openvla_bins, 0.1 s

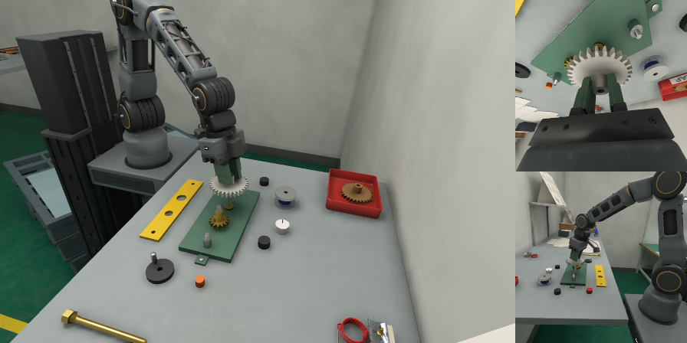R -67 10 676, 15 91 38, 62 -38 68, 23. Base. Camera 482, 5 -85 -53

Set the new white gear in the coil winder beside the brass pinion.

128 135 132 128 128 128 0 128 128 128
